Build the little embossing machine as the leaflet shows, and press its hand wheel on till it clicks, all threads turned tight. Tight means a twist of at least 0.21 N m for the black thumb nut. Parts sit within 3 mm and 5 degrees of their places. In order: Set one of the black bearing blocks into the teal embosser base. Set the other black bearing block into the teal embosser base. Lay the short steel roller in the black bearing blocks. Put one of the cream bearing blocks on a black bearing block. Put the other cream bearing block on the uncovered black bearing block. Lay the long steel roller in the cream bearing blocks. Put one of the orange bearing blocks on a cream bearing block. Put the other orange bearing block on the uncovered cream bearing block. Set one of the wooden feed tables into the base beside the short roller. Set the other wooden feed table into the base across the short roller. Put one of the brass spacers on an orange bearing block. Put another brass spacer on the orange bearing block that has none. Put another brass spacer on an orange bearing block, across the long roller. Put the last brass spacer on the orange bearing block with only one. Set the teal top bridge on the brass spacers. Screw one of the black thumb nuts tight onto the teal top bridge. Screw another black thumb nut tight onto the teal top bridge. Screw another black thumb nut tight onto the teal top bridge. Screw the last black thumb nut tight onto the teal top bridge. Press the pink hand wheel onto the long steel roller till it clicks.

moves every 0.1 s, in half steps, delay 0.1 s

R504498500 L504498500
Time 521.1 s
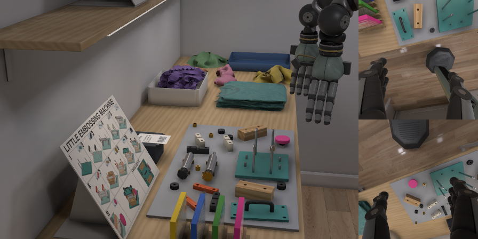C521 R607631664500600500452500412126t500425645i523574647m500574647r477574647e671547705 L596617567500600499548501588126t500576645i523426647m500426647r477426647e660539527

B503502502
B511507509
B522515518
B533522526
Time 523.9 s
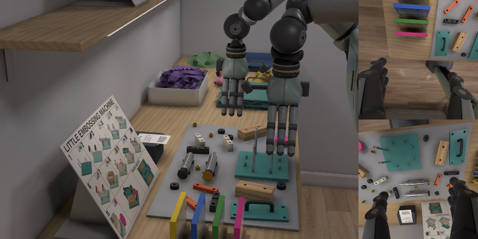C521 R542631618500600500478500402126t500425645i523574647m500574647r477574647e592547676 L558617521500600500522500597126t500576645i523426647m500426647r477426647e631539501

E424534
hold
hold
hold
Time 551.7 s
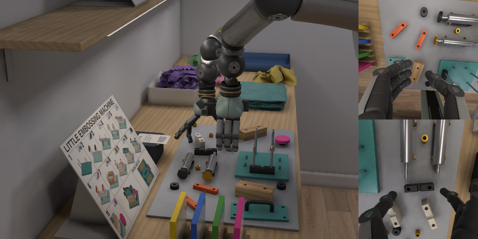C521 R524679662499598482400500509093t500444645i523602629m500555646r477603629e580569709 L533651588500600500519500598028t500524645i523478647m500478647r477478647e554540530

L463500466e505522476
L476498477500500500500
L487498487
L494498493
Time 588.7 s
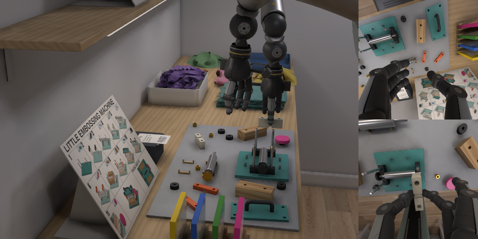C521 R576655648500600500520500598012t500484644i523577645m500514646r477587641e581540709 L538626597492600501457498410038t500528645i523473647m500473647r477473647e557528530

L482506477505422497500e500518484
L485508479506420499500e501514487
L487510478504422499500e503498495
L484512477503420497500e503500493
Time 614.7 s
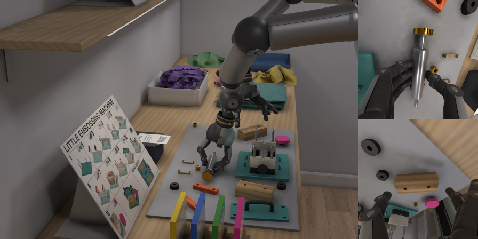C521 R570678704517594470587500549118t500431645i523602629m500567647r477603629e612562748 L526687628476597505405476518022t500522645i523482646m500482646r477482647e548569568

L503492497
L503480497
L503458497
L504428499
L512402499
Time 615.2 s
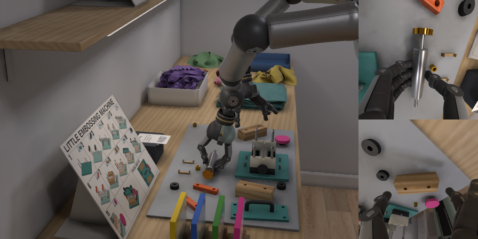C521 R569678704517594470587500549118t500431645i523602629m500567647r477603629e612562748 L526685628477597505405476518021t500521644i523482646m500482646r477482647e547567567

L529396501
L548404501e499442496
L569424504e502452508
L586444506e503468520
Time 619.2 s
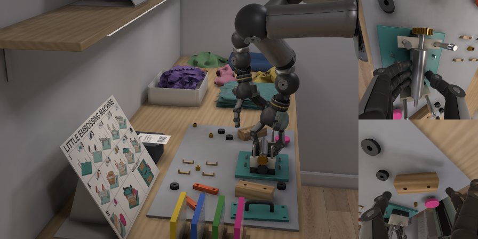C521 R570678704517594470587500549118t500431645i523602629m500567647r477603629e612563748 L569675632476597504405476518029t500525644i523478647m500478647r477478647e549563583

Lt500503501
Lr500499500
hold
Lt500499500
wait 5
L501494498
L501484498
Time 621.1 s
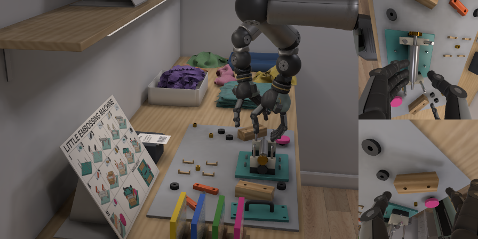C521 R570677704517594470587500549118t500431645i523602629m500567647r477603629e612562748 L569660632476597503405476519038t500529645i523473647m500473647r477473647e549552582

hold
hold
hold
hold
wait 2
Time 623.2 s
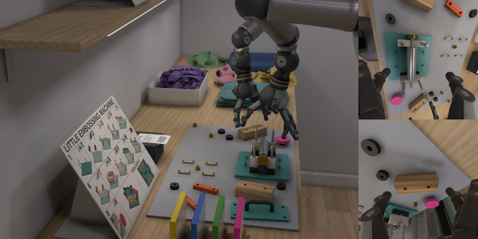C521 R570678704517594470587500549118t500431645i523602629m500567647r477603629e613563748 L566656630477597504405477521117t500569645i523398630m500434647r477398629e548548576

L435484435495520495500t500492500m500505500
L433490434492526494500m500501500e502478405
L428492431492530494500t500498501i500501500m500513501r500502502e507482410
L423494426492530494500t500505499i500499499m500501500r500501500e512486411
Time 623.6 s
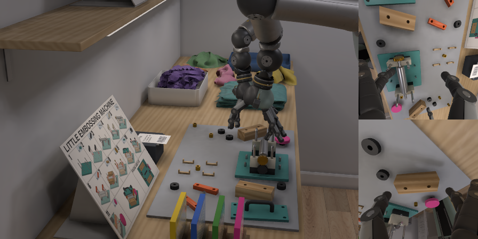C521 R570677704517594470587500549118t500431645i523602629m500567647r477603629e613563748 L552653616481598503408481535099t500559646i523398630m500443647r477397629e548543555

L422498424494526493500t500501499m500501499
L420500422494526493500t500497499m500496499
L420504422494526493500t500490501i500498498m500512500r500499499e516510437
L423512426494528493500t500497500i500497497m500499500e512524448
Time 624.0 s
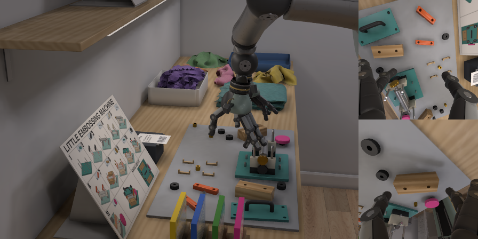C521 R570678704517594470587500549118t500431645i523602629m500567647r477603629e612562748 L535652600487599502417488554096t500560645i523400631m500446646r477401633e551541537

L428520429494532493500t500499500
L433528434496532493500
L439536442496526493500e497530497
L449548450497522495500e494546501
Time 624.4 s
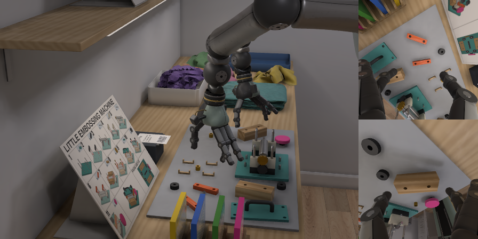C521 R570678704517594470587500549118t500431645i523602629m500567647r477603629e612562748 L519657584493600501431494572092t500556645i523400632m500446647r477402633e553545528

L457560459499520496500
L465568467499518496500
L478570478499516496500e488552527
L489566486500514498500e491556523
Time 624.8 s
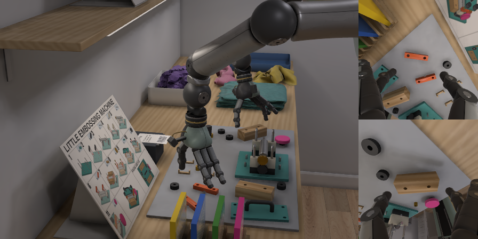C521 R570678704517594470587500549118t500431645i523602629m500567647r477603629e612562748 L509668575498600501441498581094t500557645i523400632m500445646r477402633e552555530

L497548495500510500500e497542515
L499530496500508500500
L501518498
L504512499500502500500
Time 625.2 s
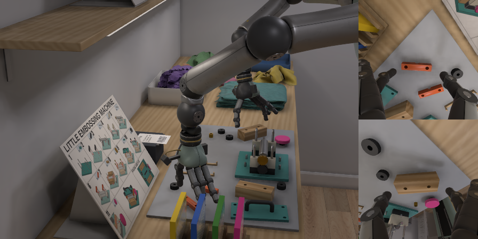C521 R570678704517594470587500549118t500431645i523602629m500567647r477603629e612562748 L506681572500600500450500586094t500557645i523400632m500445646r477402633e551563533

hold
hold
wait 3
L502496500
hold
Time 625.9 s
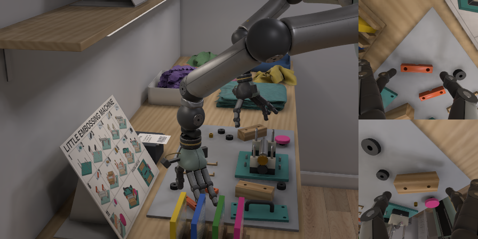C521 R570678704517594470587500549118t500431645i523602629m500567647r477603629e612562748 L507683572500600500450500587094t500557645i523400632m500445646r477402633e551564534

hold
L502498500
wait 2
L503504497500498500500
L505508495500496500500
L507516494500496500500
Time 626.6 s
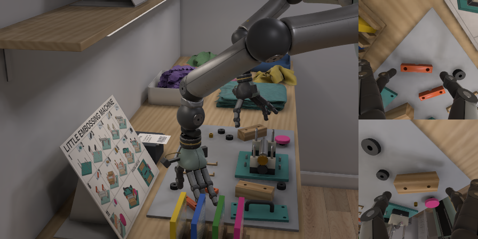C521 R570678704517594470587500549118t500431645i523602629m500567647r477603629e612562748 L507683572500600500450500586094t500557645i523400632m500445646r477402633e551564534

L505520495
L505520497500498500500
L504514499t500498500i500497497m500502500r500495496
L502508500t500495500m500506500
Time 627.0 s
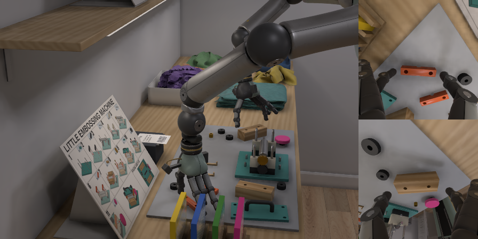C521 R570678704517594470587500549118t500431645i523602629m500567647r477603629e612562748 L507687571500600500448500586094t500557645i523400632m500445646r477402633e551567534

L502506500t500491500m500509500
Lt500489500m500511500
Li500497497m500505500
Lt500497500m500501500
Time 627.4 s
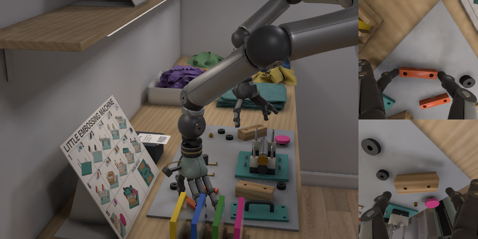C521 R570678704517594470587500549118t500431645i523602629m500567647r477603629e612562748 L507689571500600500448500585079t500550645i523401632m500453646r477398629e551568535

Lt500501500i500498498m500510500r500501501
Lt500495500i500501501m500520498r500504504
Lt500489500i500504503m500526497r500506505
L502496500t500486500i500506504m500522497r500507506
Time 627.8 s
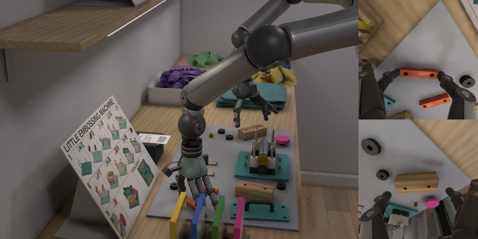C521 R570678704517594470587500549118t500431645i523602629m500567647r477603629e612562748 L507689571500600500448500585076t500550645i523402633m500457646r477398630e551568534

L502486500t500480498i500506505m500525496r500506505
L502472500i500507504m500524496r500506505
L504454499500494500500i500507504r500507505
L506440501498488500500t500483499i500507504
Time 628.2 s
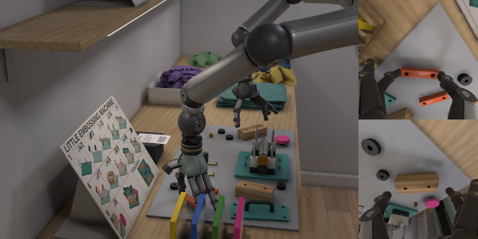C521 R570678704517594470587500549118t500431645i523602629m500567647r477603629e612562748 L507686572500600500448500585074t500549645i523409638m500458646r477406636e551567533

L516422507498482500500i500507504m500526496
L527406518500478500500i500507504r500503502
L542412531500478500500
L555426542500476500500e503464495
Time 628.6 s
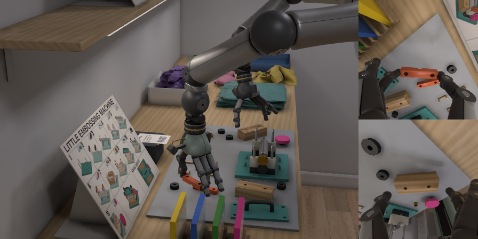C521 R570678704517594470587500549118t500431645i523602629m500567647r477603629e612562748 L510670574500600500437500578074t500549645i523417643m500457647r477411640e552558528

L562444547500472498500e499474504
L570458551500468498500e496486511
L575474558500468500500i500502501e492496518
L583484563502468500500e489500525
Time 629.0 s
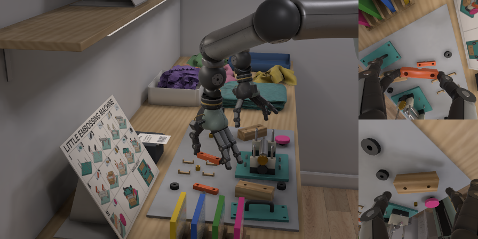C521 R570678704517594470587500549118t500431645i523602629m500567647r477603629e613562748 L523657584500600500422500563074t500549645i523420644m500457647r477413641e553552527

L585492564502472500500e486506538
L587496566500472498500
L585498564500470498500
L583500563502470500500
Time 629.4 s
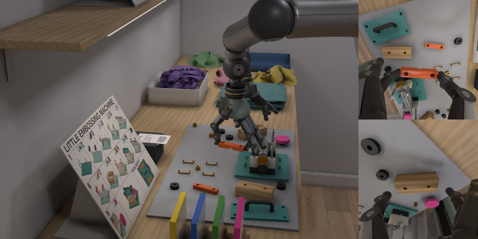C521 R570678704517594470587500549118t500431645i523602629m500567647r477603629e612562748 L541655598500600500410500544074t500549645i523421645m500457647r477413641e550553534

L574502554502470500500e488498560
L567504548502474500500e489486566
L560506543500484500500
L552508539
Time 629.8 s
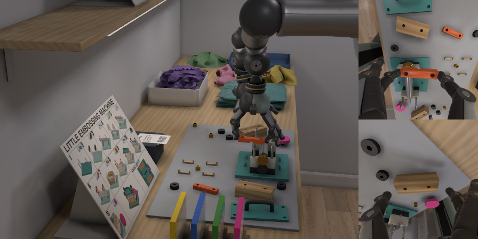C521 R570678704517594470587500549118t500431645i523602629m500567647r477603629e613562748 L557655611500600500403500524074t500549645i523422645m500457647r477413641e547553547

L539510526501498498500
L524506515502498500500
L514506507
L509506502500498500500
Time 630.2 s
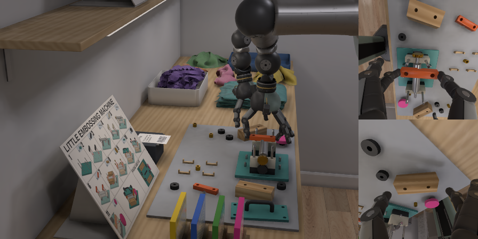C521 R570678704517594470587500549118t500431645i523602629m500567647r477603629e612562748 L565657618500600500402500520074t500549645i523422645m500457647r477413641e546555556

hold
hold
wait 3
L501500498
hold
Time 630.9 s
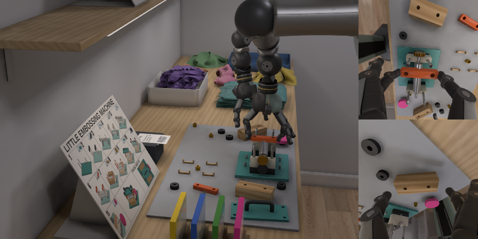C521 R570678704517594470587500549118t500431645i523602629m500567647r477603629e612562748 L566658619500600500402500519074t500549645i523422645m500457647r477413641e546556557

L503502493
L502502491
L500504490500500498500
L500504490
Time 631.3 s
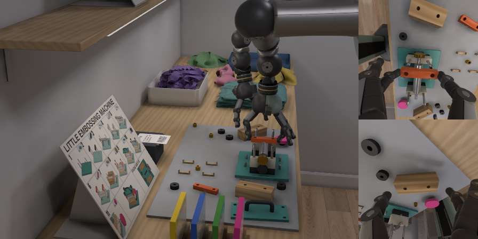C521 R570678704517594470587500549118t500431645i523602629m500567647r477603629e612562748 L566659618500600500402501519074t500549645i523422645m500457647r477413641e546557556

L502504491
L503506493
L501508496
L501508498
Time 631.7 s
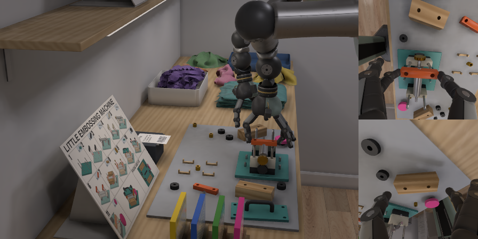C521 R570678704517594470587500549118t500431645i523602629m500567647r477603629e612562748 L566661616501600499402501519074t500549645i523422645m500457647r477413641e546557555

L501508498
L501508498
L501508498
L501508498
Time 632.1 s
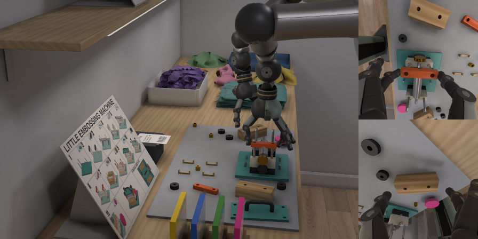C521 R570678704517594470587500549118t500431645i523602629m500567647r477603629e612562748 L566663616501600499402501519074t500549645i523422645m500457647r477413641e546559555

hold
hold
hold
Re500508500 L501504498
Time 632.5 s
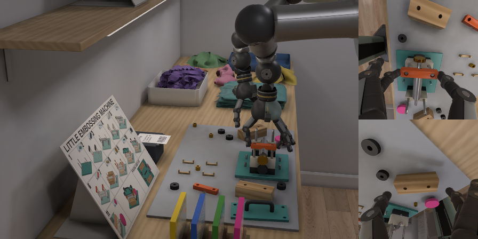C521 R570678704517594470587500549118t500431645i523602629m500567647r477603629e612562748 L566664616501600499402501519074t500549645i523422645m500457647r477413641e546560555

L501514498
L503524497
L501528498
L501528498
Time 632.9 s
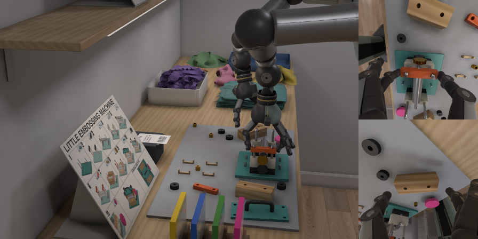C521 R570677704517594470587500549118t500431645i523602629m500567647r477603629e613563748 L566668616501600499402501519074t500549645i523422645m500457647r477413641e546562555

L502520500
L504510499
L503508497
hold
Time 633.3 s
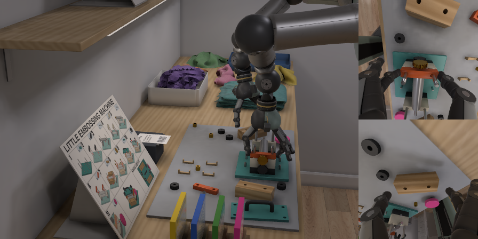C521 R570678704517594470587500549118t500431645i523602629m500567647r477603629e613563748 L566672616501600499402501519074t500549645i523422645m500457647r477413641e547566556

hold
L501500498
hold
hold
hold
L501498498
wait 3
Lm500525496
Lt500492500m500512499
Lt500501500m500500501
Lm500499500
hold
Lt500501500m500500499
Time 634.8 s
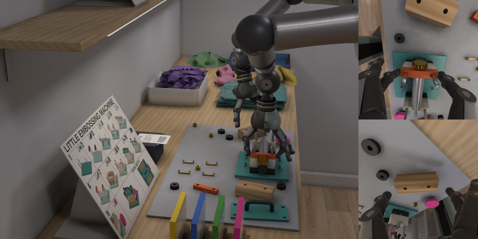C521 R570678704517594470587500549118t500431645i523602629m500567647r477603629e613563748 L566672616501600499402501519078t500551645i523422645m500455647r477413641e547566556

Lt500501500m500499500
Lt500504500m500497500
Lt500504500m500496500
Li500497499r500498499
Lt500503500i500487492m500495500r500492494
Li500486492m500495500r500489492
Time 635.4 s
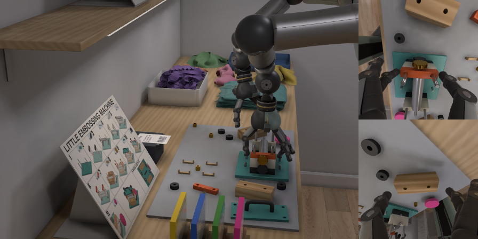C521 R570678704517594470587500549118t500431645i523602629m500567647r477603629e613563748 L566672616501600499402501519085t500555645i523420645m500451647r477411640e547566556

Li500487492
Lt500500499i500487491
Lt500499500i500491492r500496496
L501490498i500493494r500496496
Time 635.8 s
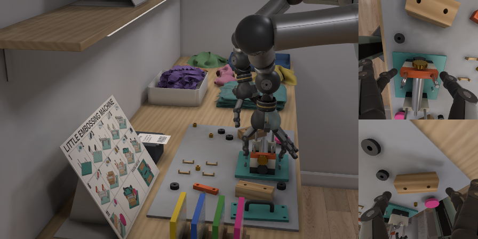C521 R570678704517594470587500549118t500431645i523602629m500567647r477603629e613563748 L566672616501600499402501519091t500556645i523403634m500447647r477402633e547566556

L501476498m500501500r500495496
L501454498t500496500m500504500
L503432497t500493500i500499499m500507500
Re495502497 L494428491500494498500t500490500m500510500e501444487
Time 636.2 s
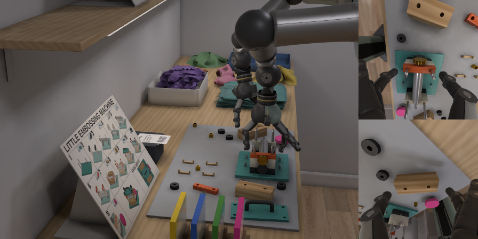C521 R570678704517594470587500549118t500431645i523602629m500567647r477603629e613563748 L566665616501600500402501519087t500554645i523398629m500449647r477400632e546563555

L482442486500486498500t500490500m500511500e502436483
L466462477500478500500t500492500m500512500e506454474
L454478470500472500500t500494500m500512500e507476459
L437484457500462500500t500494500m500512500
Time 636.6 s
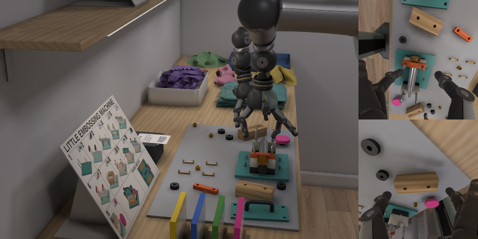C521 R570678704517594470587500549118t500431645i523602629m500567647r477603629e613563748 L562654614501600500400502510067t500545645i523398629m500460647r477399631e547551551

L420488449499452502500t500493500m500512500
L412500441499446502500t500491500m500506500
L408510442500446502500t500490500m500505500
L418524448500446502500t500488500m500504500
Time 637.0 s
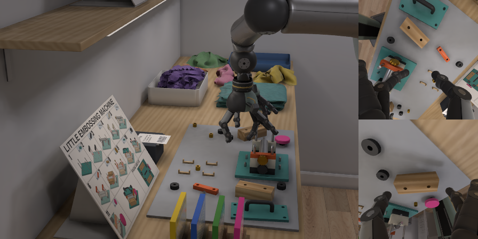C521 R570678704517594470587500549118t500431645i523602629m500567647r477603629e613563748 L543653602501600500404501471046t500537645i523398629m500473647r477399631e549550539

L430540455500446502500t500499500m500503500
L447556465500450502500t500495499i500502502m500510498r500500499
L459570473500454502500i500499500m500501500r500498498
L473578482500458502500t500494499r500498498
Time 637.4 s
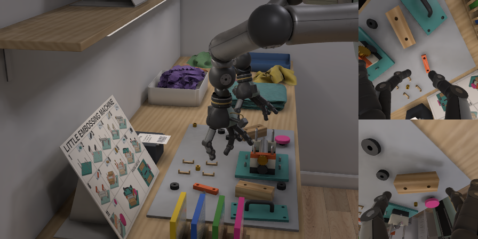C521 R570678704517594470587500549118t500431645i523602629m500567647r477603629e613563749 L528663593501600500423501436033t500530645i523398630m500480646r477400632e551556533

L485578489500464502500t500495500
L493566496500472502500t500496499i500501501m500506498r500498498
L498546499500480502500t500500501i500500499m500499500r500497497
L500528500500486502500t500499500m500501500
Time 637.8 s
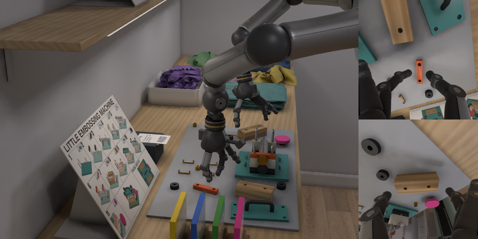C521 R570678704517594470587500549118t500431645i523602629m500567647r477603629e613563749 L525679591501600500441500419027t500525644i523398630m500480646r477401632e550567534

L502518500500492502500i500498498m500496501
L502510500500496500500t500499500
hold
hold
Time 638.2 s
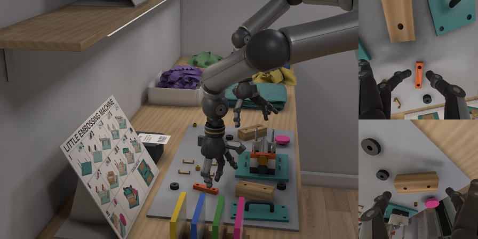C521 R570678704517594470587500549118t500431645i523602629m500567647r477603629e613563749 L525682591500600500446500416030t500525645i523400631m500478646r477401632e551571535

L503500497
L503504495500498502500
L503510495500496502500
L503518495500496500500
L503524495
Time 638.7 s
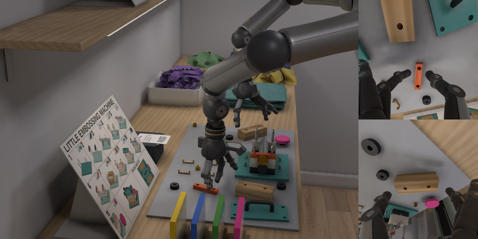C521 R570678704517594470587500549118t500431645i523602629m500567647r477603629e613563749 L525684590500600500447500415030t500525645i523399631m500477646r477401632e551572535

L501522498500498500500
L502516500t500499500i500499499m500501500
L502510500t500495500m500505500
L502504500t500492500m500508500
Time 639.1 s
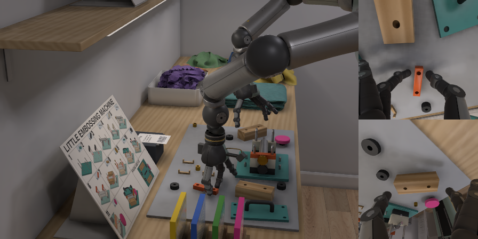C521 R570678704517594470587500549118t500431645i523602629m500567647r477603629e613563749 L525688590500600500449500414030t500525645i523399631m500477646r477401632e551575536

Lt500489500i500498498m500511500
L501502498t500498499m500503499r500497497
Lt500493498i500500499m500510497r500499499
Lt500489495i500503502m500517492r500502501
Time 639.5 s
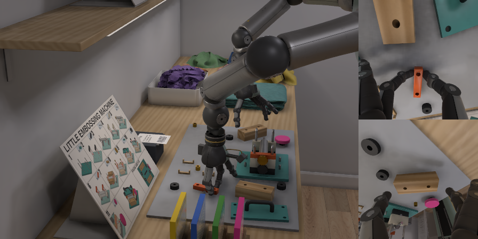C521 R570678704517594470587500549118t500431645i523602629m500567647r477603629e613563749 L525689590500600500448500414015t500517645i523400632m500484647r477401632e551575536

L501500498t500486495i500505504m500521491r500504504
Lt500487495i500505504r500505504
L502496500i500504503r500504503
L502486500r500504503
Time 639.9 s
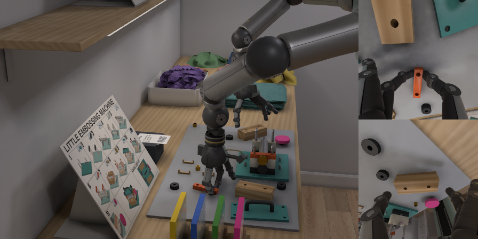C521 R570678704517594470587500549118t500431645i523602629m500567647r477603629e613563748 L525689590500600500449500414012t500516644i523407638m500486645r477406636e551575536

L502468500i500502501
L505438503502496500500e498464490
L512416509502492500500i500501501r500502501e499452486
L526410525500490500500i500504502
